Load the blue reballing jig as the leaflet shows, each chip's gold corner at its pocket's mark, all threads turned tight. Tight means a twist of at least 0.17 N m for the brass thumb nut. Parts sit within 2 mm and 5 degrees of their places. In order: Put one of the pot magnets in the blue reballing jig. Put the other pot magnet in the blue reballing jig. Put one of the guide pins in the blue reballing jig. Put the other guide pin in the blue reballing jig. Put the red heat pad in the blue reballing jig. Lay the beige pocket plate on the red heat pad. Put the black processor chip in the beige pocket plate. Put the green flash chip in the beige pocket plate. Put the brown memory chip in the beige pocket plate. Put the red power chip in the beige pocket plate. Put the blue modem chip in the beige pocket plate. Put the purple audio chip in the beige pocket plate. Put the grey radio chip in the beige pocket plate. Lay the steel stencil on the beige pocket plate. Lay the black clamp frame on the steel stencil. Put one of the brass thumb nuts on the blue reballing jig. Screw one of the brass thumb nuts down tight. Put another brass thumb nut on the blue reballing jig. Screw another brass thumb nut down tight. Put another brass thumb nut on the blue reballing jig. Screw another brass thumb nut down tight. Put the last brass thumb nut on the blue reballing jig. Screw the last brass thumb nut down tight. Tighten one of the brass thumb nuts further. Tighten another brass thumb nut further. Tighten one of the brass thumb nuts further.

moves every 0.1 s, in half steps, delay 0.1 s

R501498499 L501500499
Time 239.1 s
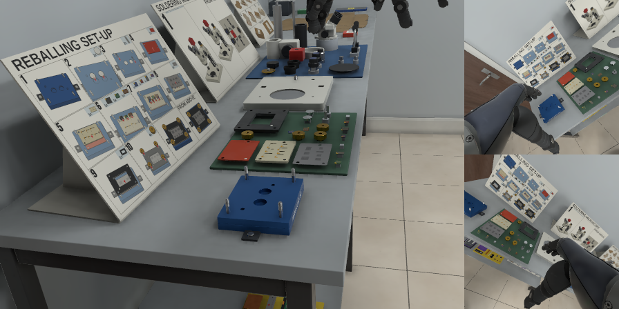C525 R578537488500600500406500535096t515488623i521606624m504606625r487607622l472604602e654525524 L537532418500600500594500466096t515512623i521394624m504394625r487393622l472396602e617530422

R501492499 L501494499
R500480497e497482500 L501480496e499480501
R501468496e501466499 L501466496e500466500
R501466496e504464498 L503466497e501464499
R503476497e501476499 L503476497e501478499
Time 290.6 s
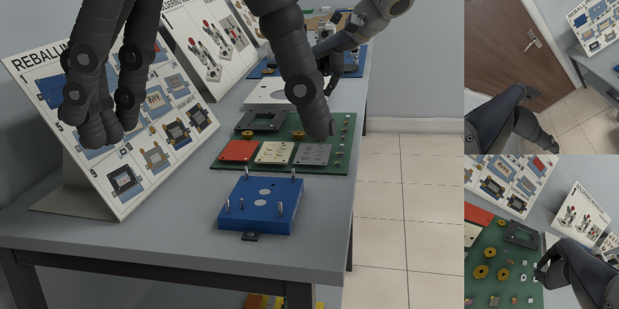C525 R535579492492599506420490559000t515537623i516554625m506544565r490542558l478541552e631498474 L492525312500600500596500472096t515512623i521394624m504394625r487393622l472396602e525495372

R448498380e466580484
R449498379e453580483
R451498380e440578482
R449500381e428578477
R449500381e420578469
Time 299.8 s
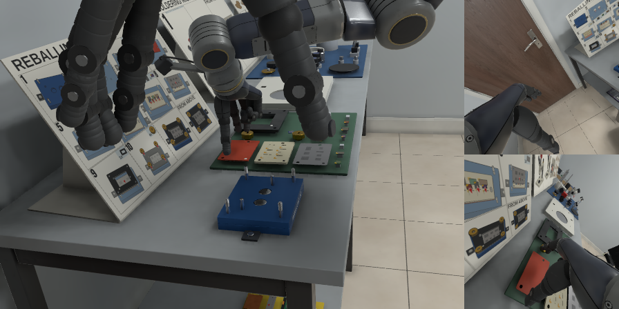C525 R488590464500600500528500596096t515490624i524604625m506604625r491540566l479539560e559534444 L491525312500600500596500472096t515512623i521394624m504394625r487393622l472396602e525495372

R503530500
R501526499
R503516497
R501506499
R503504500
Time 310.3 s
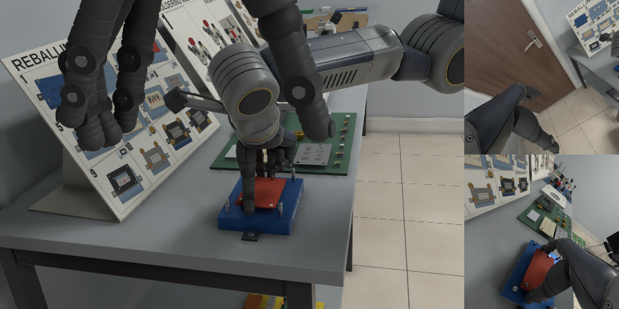C525 R497591412494600502529500596093t515493624i524602626m506601626r490543556l478541551e565545414 L491525312500600500596500472096t515512623i521394624m504394625r487393622l472396602e525495372

Ri500501500m500503500
hold
hold
hold
hold
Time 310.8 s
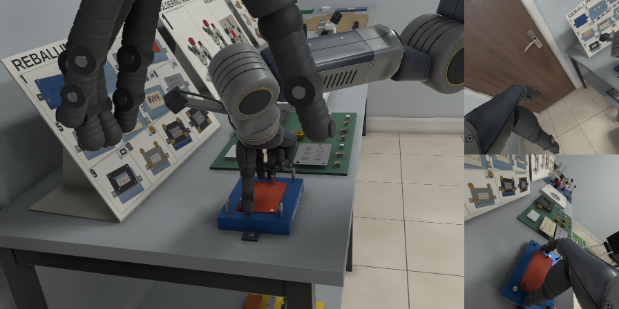C525 R497591412494600502529500596096t515490623i524602626m507605627r490543556l478541551e565545414 L491525312500600500596500472096t515512623i521394624m504394625r487393622l472396602e525495372

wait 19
Rm500500501
hold
hold
hold
hold
Rm499500500
Rm499500499
hold
Rm500500499
hold
hold
hold
Rt500498500i500502499m500501500r500498504l500500503
Ri500503499l500499503
Rr500498507l501498506
Ri500504499m500501500l500499503
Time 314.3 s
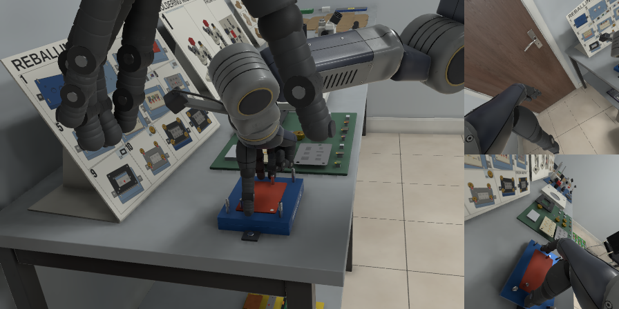C525 R497591412494600502529500596096t515489623i524601626m506605626r490541559l478541553e565545414 L491525312500600500596500472096t515512623i521394624m504394625r487393622l472396602e525495372

Rr500500504l501498503
Rr500500502l501499503
Ri500501500r500500502
Rr500500502l500500502
hold
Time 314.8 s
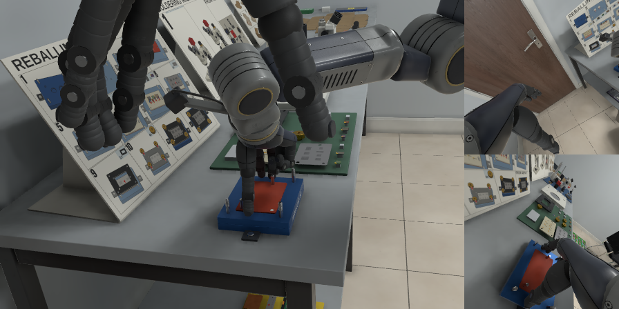C525 R497591412494600502529500596096t515488623i524605625m506606626r490541565l479539559e565545414 L491525312500600500596500472096t515512623i521394624m504394625r487393622l472396602e525495372

R503490500
R503476500t501499500
R503464511
R505456527e506502503
R513464553499500499500e522510494
R520482584498498496500e533512503
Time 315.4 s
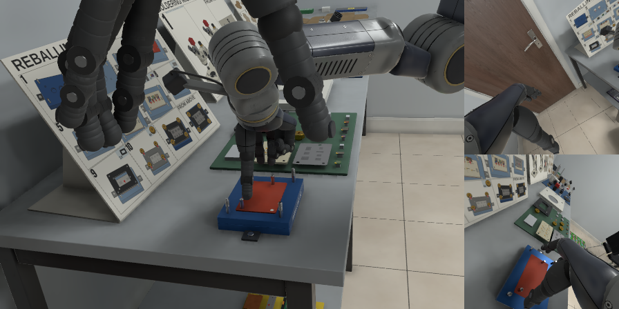C525 R498583416494600501529500596096t515487623i524604625m506606626r490541566l479539559e567546414 L491525312500600500596500472096t515512623i521394624m504394625r487393622l472396602e525495372

R525494605500498494500
R524498612500498497500
R523500610500498497500
R522502605501498496500
R518512589
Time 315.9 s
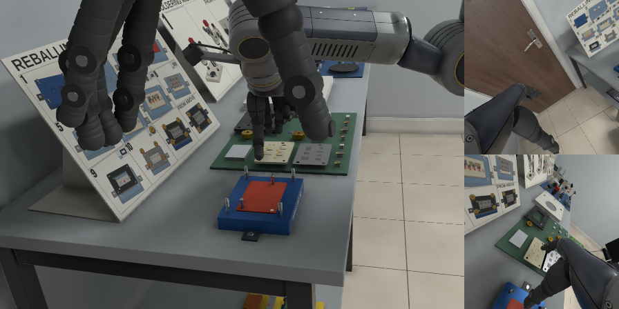C525 R504582445498600500527501596096t515487623i524604625m506606626r490541566l479539559e575548418 L491525312500600500596500472096t515512623i521394624m504394625r487393622l472396602e525495372

R515528563501498499500
R510534536
R505534513
R503522500
R501508496
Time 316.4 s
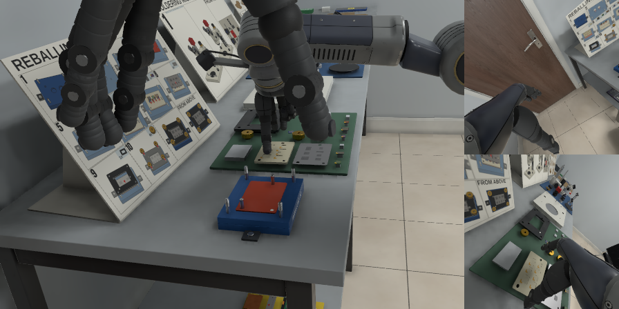C525 R507589457500600500526500597096t515487623i524604625m506606626r490541566l479539559e578548419 L491525312500600500596500472096t515512623i521394624m504394625r487393622l472396602e525495372

hold
hold
R501500499
R500512500
R500524500
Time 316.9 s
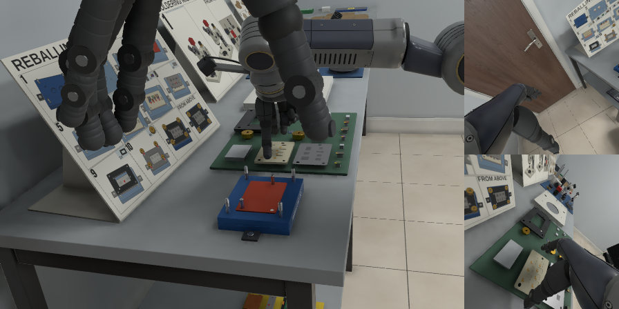C525 R507590457500600500526500597096t515487623i524604625m506606626r490541566l479539559e578548419 L491525312500600500596500472096t515512623i521394624m504394625r487393622l472396602e525495372

R501524499
R501518499
R501508499
hold
hold
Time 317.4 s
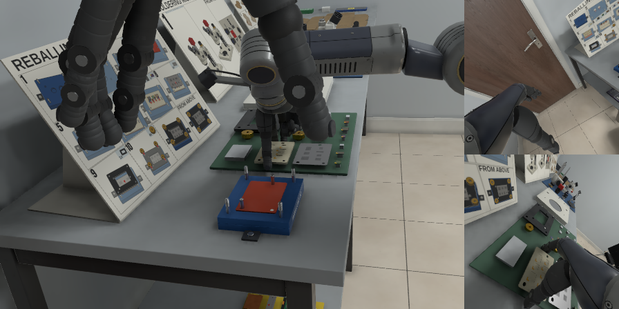C525 R507595457500600500526500597096t515487623i524604625m506606626r490541566l479539559e578549419 L491525312500600500596500472096t515512623i521394624m504394625r487393622l472396602e525495372

Rt500507502i500495501m500495500
Ri500495501
Ri500497500
Rt500502501i500504499m500501500
Rt500507502i500503499m500499500
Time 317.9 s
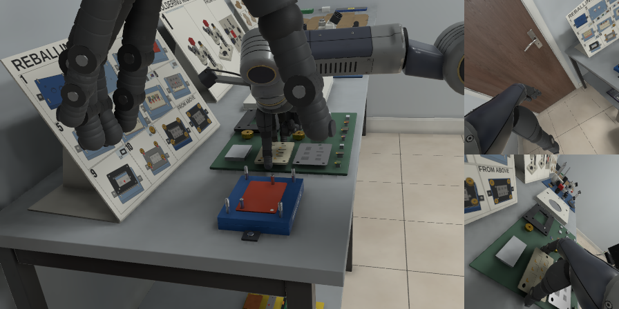C525 R507595457500600500526500596095t515490624i523600626m506602626r490541566l479539559e578549419 L491525312500600500596500472096t515512623i521394624m504394625r487393622l472396602e525495372

Rt500511503i500499500m500497500r500500497l501501498
Rt500511502i500494501m500495500
Ri500493502r500500497l501501497
Ri500493502m500494500r500500497
Rt500509501i499492502l500500498
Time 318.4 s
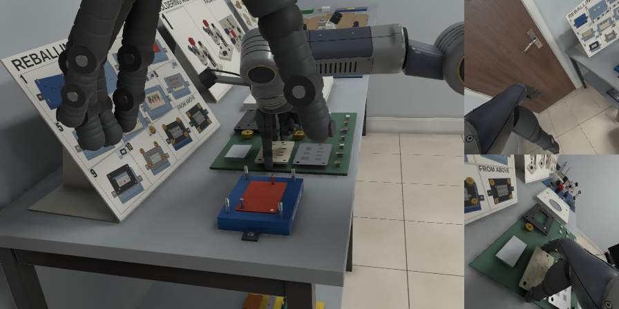C525 R507595457500600500526500597091t515495625i524601626m506601625r490541563l479540557e578549419 L491525312500600500596500472096t515512623i521394624m504394625r487393622l472396602e525495372

Rr500500497l500500498
R501500499t500510502r500500497l500500498
hold
R501494499i500495501r500501497l500501498
R501482499
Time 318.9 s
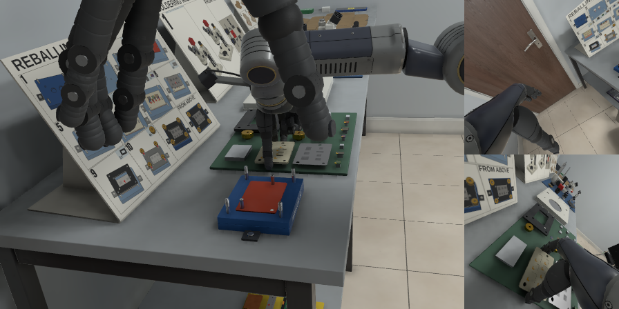C525 R507595457500600500526500597091t515494625i523600626m506600625r490541558l479540553e578549419 L491525312500600500596500472096t515512623i521394624m504394625r487393622l472396602e525495372

R501466499
R500448497r499501499l500501498
R498442476
R491448439
R486464407500502500500
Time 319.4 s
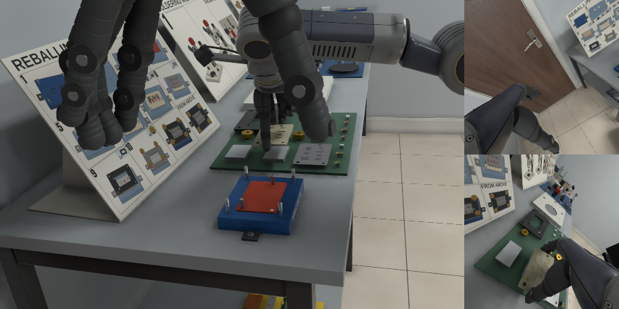C525 R506583451499600500526500597091t515494625i523600626m506600625r490542557l478542551e576548418 L491525312500600500596500472096t515512623i521394624m504394625r487393622l472396602e525495372

R481482389
R481496386
R482500393
R484502403500502500500e468490461
R487510414e475490457
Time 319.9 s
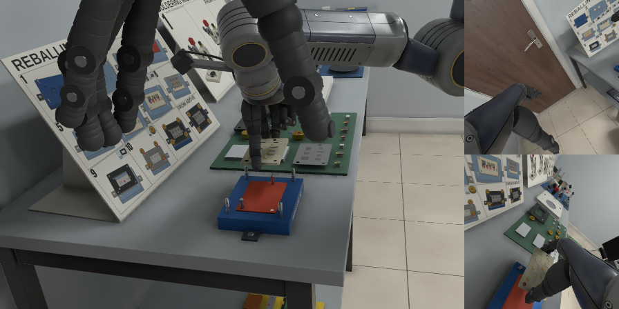C525 R500581422499600501528499596091t515494625i523600626m506600625r490542556l478542551e568546412 L491525312500600500596500472096t515512623i521394624m504394625r487393622l472396602e525495372

R491522431
R495528462
R498528487
R503516500
hold
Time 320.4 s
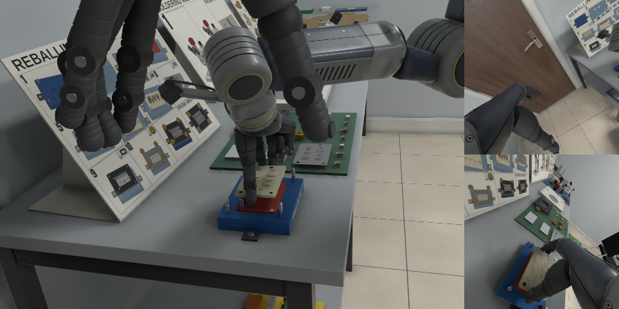C525 R499587412500600501528499596091t515494625i523600626m506600625r490542556l478542551e565545408 L491525312500600500596500472096t515512623i521394624m504394625r487393622l472396602e525495372

hold
hold
R501502499499502504500
R501502499499502507500t501510502i500494502r500501499
R501504499
R501504499
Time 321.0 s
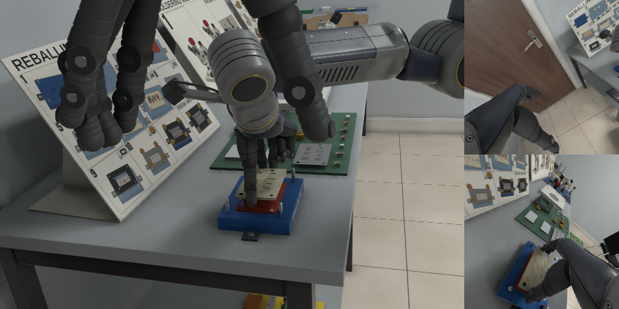C525 R498588412497600500529501596091t515494625i524600626m506600625r490543556l478542551e567545408 L491525312500600500596500472096t515512623i521394624m504394625r487393622l472396602e525495372

R503506500
R503506500
R503506500
R503506500
hold
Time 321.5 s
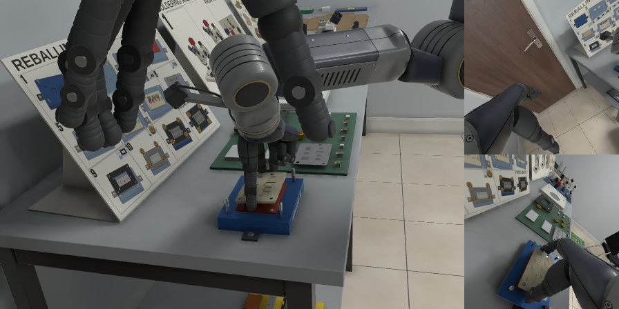C525 R498589412497600500529501596091t516494625i524600626m506600625r490543556l478542551e567545408 L491525312500600500596500472096t515512623i521394624m504394625r487393622l472396602e525495372

hold
R500498500
hold
hold
hold
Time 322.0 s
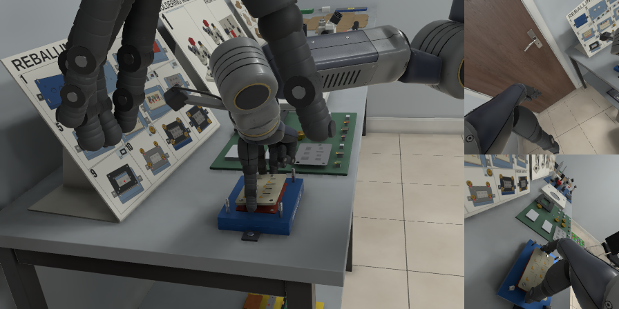C525 R498590412497600500529501596091t516494625i524600626m506600625r490543556l478542551e567545408 L491525312500600500596500472096t515512623i521394624m504394625r487393622l472396602e525495372

R503504500502500504500
R504506498503500506500
R504504498503500506500
hold
hold
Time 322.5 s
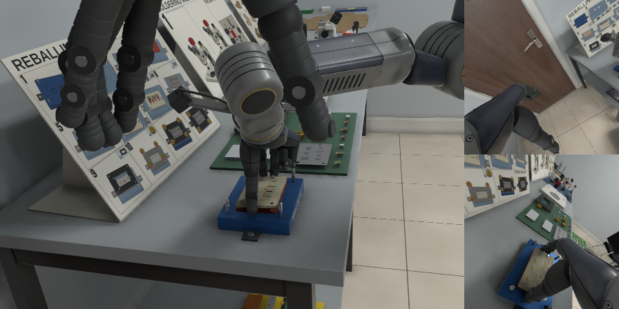C525 R499591412494600502529500596091t516494625i524600626m506600625r490543556l478542551e568546408 L491525312500600500596500472096t515512623i521394624m504394625r487393622l472396602e525495372

hold
Rt500505501i499496501m500498501
Rt500501500i500499500m500499500
Rt500499500i500501500m500501500
Rt500498500i500502500m500503500
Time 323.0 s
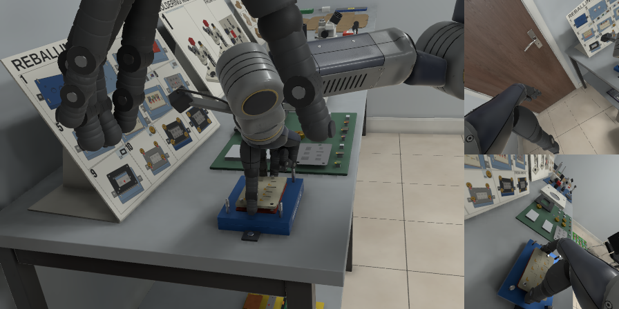C525 R499591412493600502529500596092t516493624i523600626m506600626r490543556l478542551e569546408 L491525312500600500596500472096t515512623i521394624m504394625r487393622l472396602e525495372

Rt500497500m500504500
Ri500501500m500505500r500500501l500500501
hold
Rt500499500i500503499m500503500r500498504l500499504
Rt500498500i500503499r500499503l500499503
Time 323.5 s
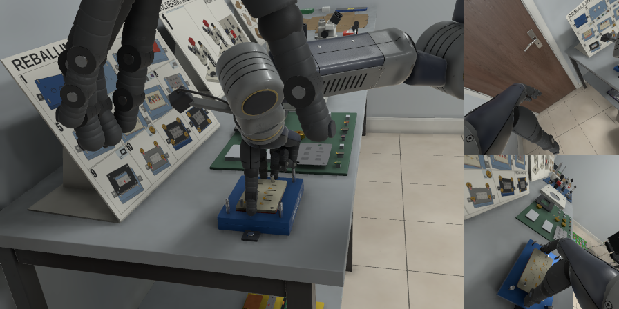C525 R499591412493600502529500596096t516490624i524602626m506605626r490543557l478542551e569546408 L491525312500600500596500472096t515512623i521394624m504394625r487393622l472396602e525495372

Ri500503499r500497504l501498505
Rt500499500r500499505l500500503
Rl500500503
Ri500501500r500501503l500500502
Rr500500502
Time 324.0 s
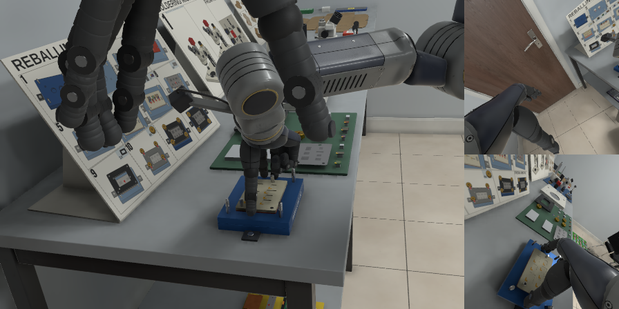C525 R499591412493600502529500596096t516488623i524605625m506607626r490540564l478540557e569546408 L491525312500600500596500472096t515512623i521394624m504394625r487393622l472396602e525495372

Rr500500502l501500501
Rl501500501
hold
Rl500499501
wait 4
R501494501
R501484501
R503472500
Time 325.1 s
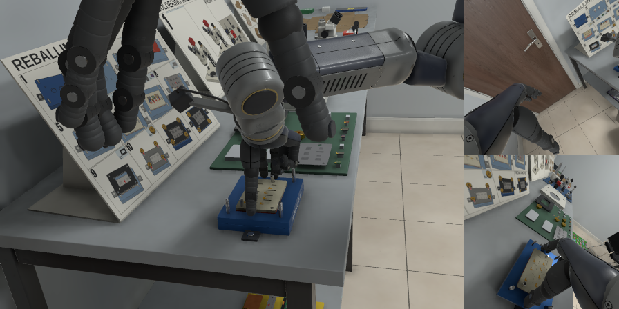C525 R499590412493600502529500596096t516488623i524604625m506607626r490540566l478539559e568546408 L491525312500600500596500472096t515512623i521394624m504394625r487393622l472396602e525495372

R501464499
R501466499
hold
hold
R501500501
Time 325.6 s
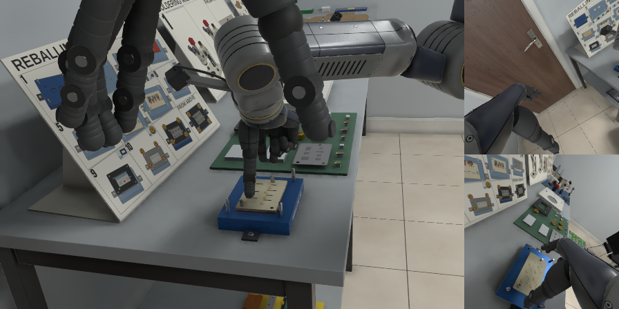C525 R499584412493600502529500596096t516488623i524604625m506607626r490540566l478539559e568546408 L491525312500600500596500472096t515512623i521394624m504394625r487393622l472396602e525495372

hold
Rm500499500
Ri498502499m499486500
Ri495502499m499460489
Ri493502499m499444466
Ri494502499m501454452
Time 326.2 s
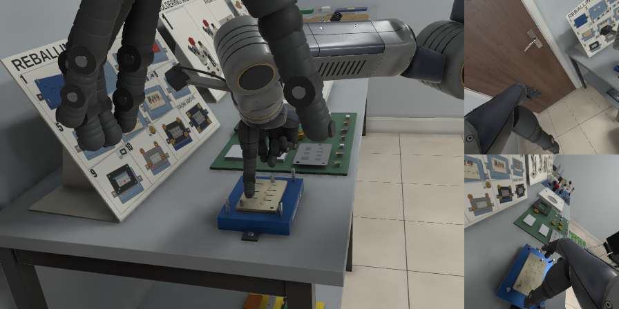C525 R499584412493600502529500596083t516488623i519605624m505566614r490540566l478539559e568546408 L491525312500600500596500472096t515512623i521394624m504394625r487393622l472396602e525495372

Rm501477462
hold
Rm500499494
hold
R507498507500502500500t499512501i499493501
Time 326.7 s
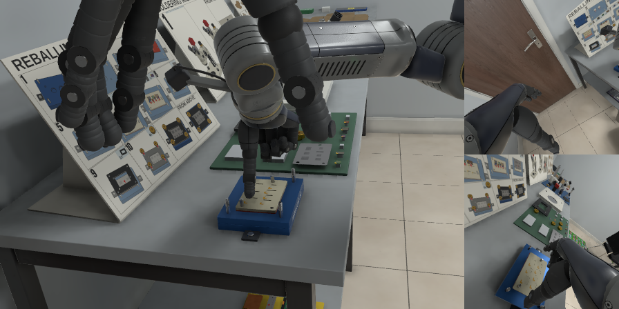C525 R499584412493600502529500596072t516488623i515606624m506544575r490540566l478539559e568546408 L491525312500600500596500472096t515512623i521394624m504394625r487393622l472396602e525495372

R519498523500504500500t500516501i500489502
R528500537499504499500t500514499i500488501
R533500544500504497500t500510493i500487493
R534500546501506499500t500511486i500488490
R534500546500506500500t501511484i501487483
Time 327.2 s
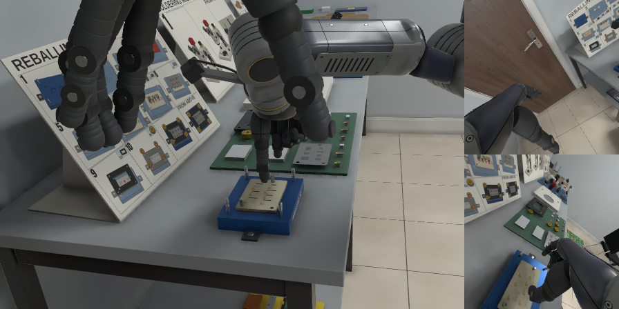C525 R505584422495600502533500595040t515509618i515585620m506544575r490540566l478539559e574548411 L491525312500600500596500472096t515512623i521394624m504394625r487393622l472396602e525495372

R534500546499506499500t501512488i501490488
R534500546t501512494i501490493
R534500546501504499500i501490498
R535500544501506499500t501507500i501494500
R533498544499506499500t500502499i501496498m500500498r500500499l501500499
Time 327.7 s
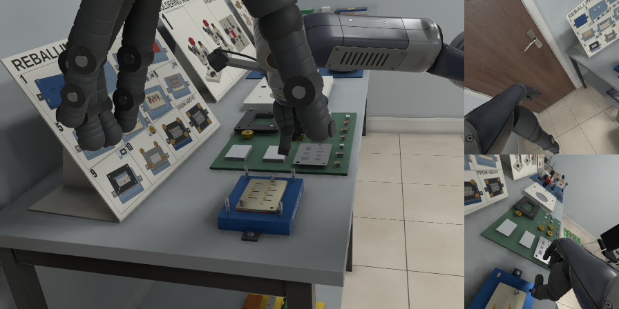C525 R515584434496600501537500593017t517525606i517569608m506544575r490540566l478539559e583550413 L491525312500600500596500472096t515512623i521394624m504394625r487393622l472396602e525495372

R533498544499506499500t499496500i500498500m500500499r500500501l501500500
R534500546500506500500t500499500i500496500r500500501
R535500544501506499500t500502501m500500501r500500501
R534500546t501504500
R533500544500504500500t501504500
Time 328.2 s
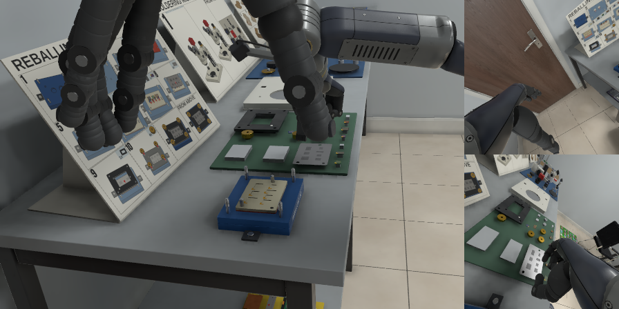C525 R523584447497600501542501591014t517526607i517566608m506543574r490540566l479539559e590550413 L491525312500600500596500472096t515512623i521394624m504394625r487393622l472396602e525495372

R534500546499506499500t501505498i501494498m500500499r500500499
R533498544499506499500t501513495i502486494m500500497r500500497l500500498
R534500543501506499500t500500499i500499500m501500500r500500499l500500501
R533500544501506499500t500498502i499504502m500500502r500500501l500500501
R534500546m500500502l500500501
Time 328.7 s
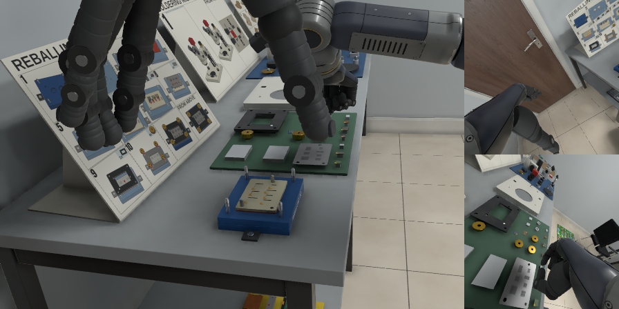C525 R532584459498600500547501588006t518532605i518561607m506543573r490540565l479539560e594551412 L491525312500600500596500472096t515512623i521394624m504394625r487393622l472396602e525495372

R535500544499504499500
R535500544499506499500i500501500
R533498544500506500500
R533500544500506500500
R533504544500506500500
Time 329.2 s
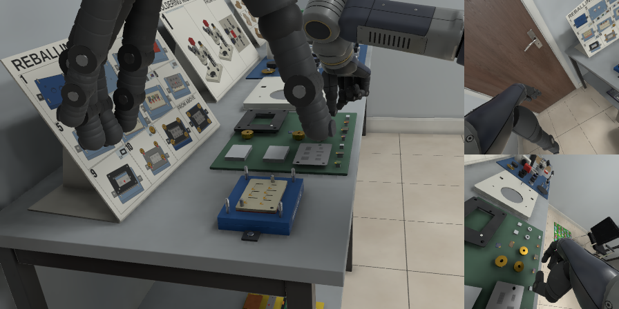C525 R540584470498600499550502586009t518530607i518564608m506543574r490540566l479539560e596551411 L491525312500600500596500472096t515512623i521394624m504394625r487393622l472396602e525495372

R530514539501504499500
R524528530501504499500
R518536519
R509538508
R503530500
